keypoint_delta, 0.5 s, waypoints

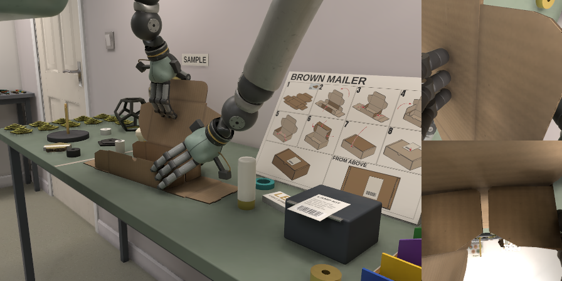R -76 283 887, -58 67 46, -62 -1 -78, 126, tips 0 -81 141, 23 76 146, 0 68 146, -23 67 146. L -92 143 1062, 29 88 36, 55 -47 69, 81, tips 0 50 145, 23 -49 146, 0 -49 146, -23 -50 146. Base. Camera 322, 0 23 97, 100 0 0

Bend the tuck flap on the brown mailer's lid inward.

R500503500495500491507500507t500511504i500500500m500490503r500488503 L522529528502494501511496512t500496500i500502500m500502500r500499500 B500500500
